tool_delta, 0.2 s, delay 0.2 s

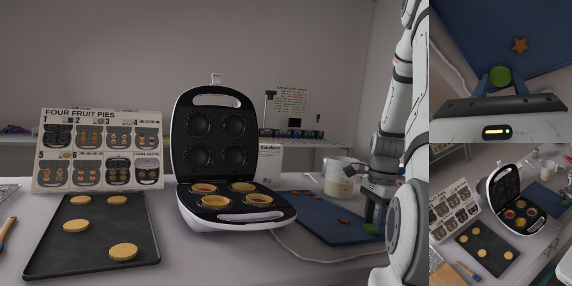R 462 304 717, 0 100 0, 2 0 100, 49. Base. Camera 327, 1 15 99, 100 -7 0

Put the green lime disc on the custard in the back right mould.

R536512449500500505496 B500500500
